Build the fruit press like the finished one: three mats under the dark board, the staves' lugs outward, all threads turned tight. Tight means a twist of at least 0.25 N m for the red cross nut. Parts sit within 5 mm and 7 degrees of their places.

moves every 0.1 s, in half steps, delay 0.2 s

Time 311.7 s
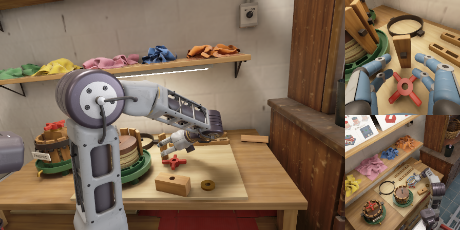C518 R486595433439554557572510568047t519470647i518532647m482529647r482471646e458519346

R544500458
R545500460
R543500461500498500500
R540500464
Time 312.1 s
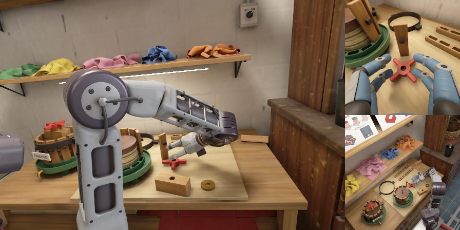C518 R495595424439554557572510568045t519470647i518530647m482530647r482471646e461520346

R529502472
R513500487
hold
hold
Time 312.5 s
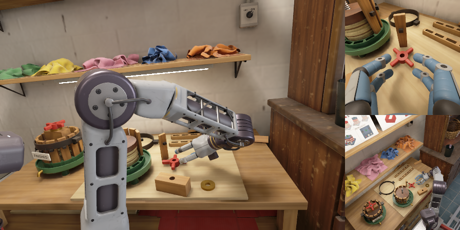C518 R502595418438554557572510569044t519470647i518530647m482530647r482471646e464520346

hold
hold
hold
R488486514503494485500t500504500i500496500m500496500r500503501
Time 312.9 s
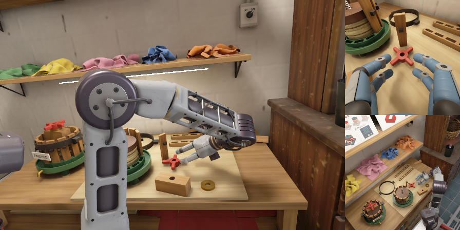C518 R502595418438554557572510569044t519470647i518530647m482530647r482471646e464520346

R477472528505486468500t500506500i500495500m500495500r500504501
R468460537509474450500t500506500i500495500m500495500r500504500
R468458537510468439500t500506500i500495500m500495500r500506500
R468458537511460433500t500502499i500498499m500498499r500503499
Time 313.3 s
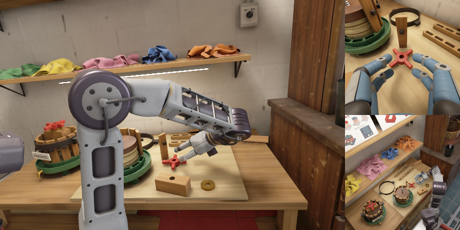C518 R499591422443562554568498574037t519474647i518527647m482526647r482474647e457519344

R468460537508456433500t500509497i500487496m500487496r500514496
R468464537504452436500t500501500i500498500m500499500r500501500
R467464539502450438500t500503499i500496499m500497499r500504499
R468468540499448440500t500497501i500503502m500504502r500496502
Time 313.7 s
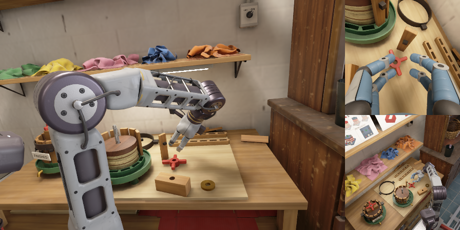C518 R493584429462581545535467588022t519481645i518519645m482519645r482482645e448519338

R467472539496446442500i500502501
R467476536490444445500
R467480536487442447500
R467486533481442449500
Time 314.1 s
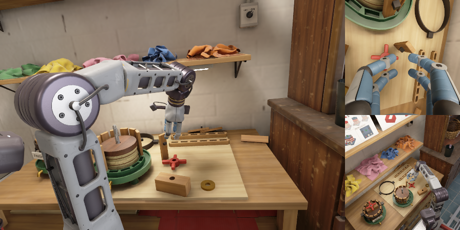C518 R487578436484593533485465592025t519480646i518520646m482521646r482480646e447519337

R469492529479444453500
R476500524480452462500
R482506519483464472500
R490508510491480485500
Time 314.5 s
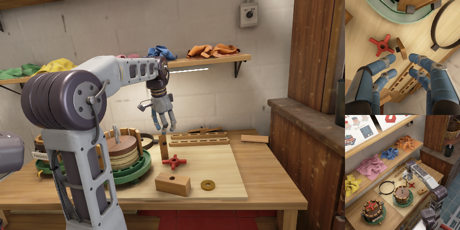C518 R482575442508598519441490580026t519479646i518521646m482521646r482480647e450519342

hold
hold
R502500499500500500500
hold
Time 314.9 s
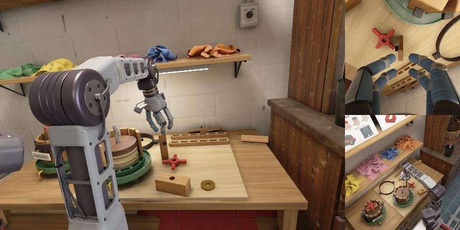C518 R481576444516598514431500573026t519479646i518521646m482521646r482480647e450519344

hold
R504514499498504501500
R510526500498508501500
R510532503
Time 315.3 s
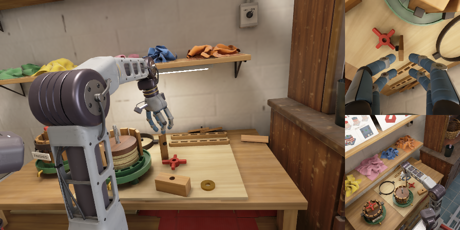C518 R481577444516598514432501573026t519479646i518521646m482521646r482480647e450519344

R507528502
hold
R500506500
hold
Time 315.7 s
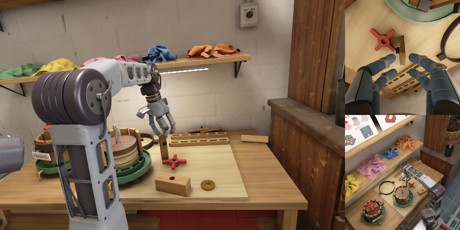C518 R483582444516598513434501575026t519479646i518521646m482521646r482480647e450519345

hold
Rt500501500i500499500m500499500r500502500
Rt500504500i500495500m500495500r500505500
hold
Rt500504500i500495500m500495500r500505500
Rt500504500i500495500m500495500r500505500
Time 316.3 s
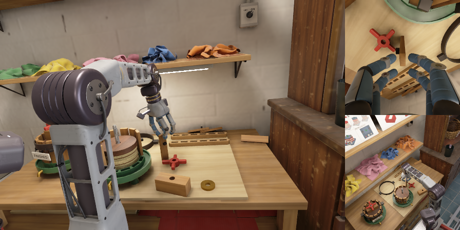C518 R482582444516598513434501575019t519482646i518517646m482518646r482483647e450519345

Rt500504500i500495500m500495500r500505500
Rt500504500i500495500m500495500r500505500
Rt500504500i500495500m500495500r500505500
Rt500499500i500500499m500495500r500505500
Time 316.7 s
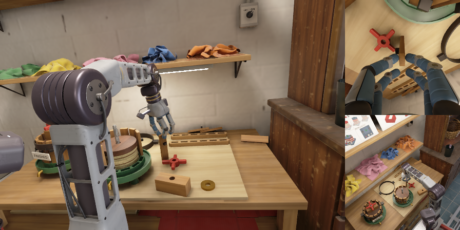C518 R482582444516598513434501575010t519486646i518513647m482513647r482488647e450519345

Rm500495500r500505500
Rm500495500r500505500
Rt500503499i500496499m500497498r500504498
Rt500509497i500487496m500489495r500511494
